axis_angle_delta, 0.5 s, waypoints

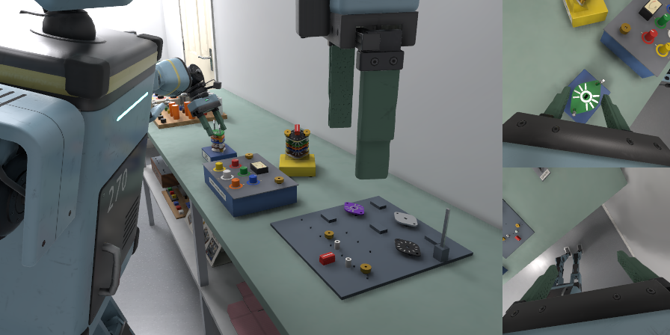R 397 -312 441, 0 0 -100, 0 -100 0, 110. L 160 800 113, 41 -30 -86, -59 -81 0, 58. Base. Camera 325 -639 547, -3 93 -37, 100 2 -4

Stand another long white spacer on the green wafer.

right position: 0.0 0.0 0.0
left position: 1.0 -1.5 6.1; rotation: 0.17 -0.12 0.98 0.5; gripper: 2.5
base: 0.0 0.0 0.0
